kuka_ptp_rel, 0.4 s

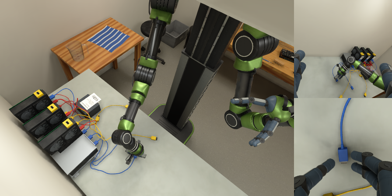R joints -23 34 47 40 -84 91, 570 61 904, -8 -3 -100, 31 -95 0, 27, tips 0 -23 145, 12 22 147, -12 21 147. L joints 67 19 138 133 -107 100, 367 352 1426, 81 -50 -29, -40 -85 34, 126, tips 0 75 145, 12 -74 147, -12 -74 147. Torso joints 768. Base. Camera 804 247 1934, -46 -32 -83, -65 76 7

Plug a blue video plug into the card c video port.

R: PTP_REL {A1 0.18, A2 1.42, A3 -6.73, A4 0.84, A5 4.63, A6 -3.66}
R: GRIP(27.0)
L: PTP_REL {A1 0.03, A2 -0.01, A3 0.07, A4 0.04, A5 0.03, A6 0.04}
